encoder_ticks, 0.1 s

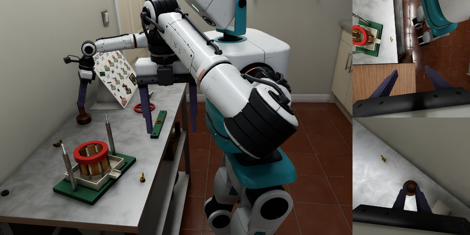R joints 94 48 -96 56 96 -69 -6, 658 -415 109, 33 8 -94, 24 -97 0, 27. L joints 119 64 -77 123 125 -114 -31, 295 265 303, 0 0 -100, -98 18 0, 94. Torso joints 384. Base. Camera 343 866 641, -9 -88 -46, -99 14 -7
3113,2590,953,2683,3138,1265,1978,27,3407,2772,1177,3448,3473,748,1690,94,384,0,0,2048

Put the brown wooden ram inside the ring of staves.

3154,2585,917,2744,3150,1251,2039,17,3408,2771,1178,3446,3475,747,1690,94,383,0,0,2048
